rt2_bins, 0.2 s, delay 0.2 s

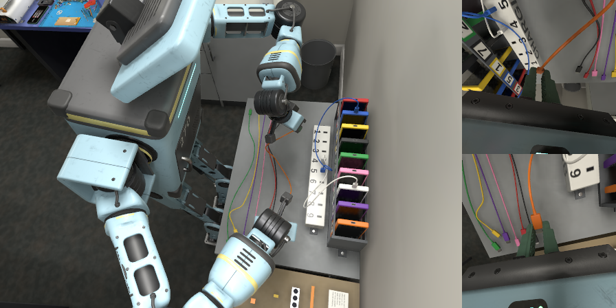R 370 -222 107, 1 25 -97, 100 -4 0, 14. L 388 109 153, 33 24 -91, -82 55 -15, 11. Base. Camera 425 -454 1025, -23 44 -87, 97 20 -16

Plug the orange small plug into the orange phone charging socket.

0 128 129 127 129 128 128 254 129 125 129 125 129 129 255 128 128 128
